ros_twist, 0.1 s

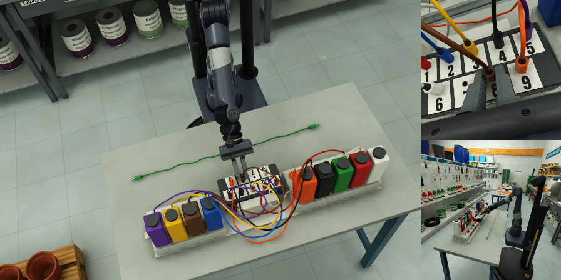R 532 -62 112, 75 -2 -66, 0 -100 2, 15. Base. Camera 1222 -237 1443, -55 7 -83, 27 96 -10

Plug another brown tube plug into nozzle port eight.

twist: {linear: {x: 0.004, y: 0.000, z: 0.056}, angular: {x: 0.00, y: 0.00, z: 0.00}}
gripper: {position: 0.000}
cmd_vel: {linear: {x: 0.000, y: 0.000}, angular: {z: 0.00}}
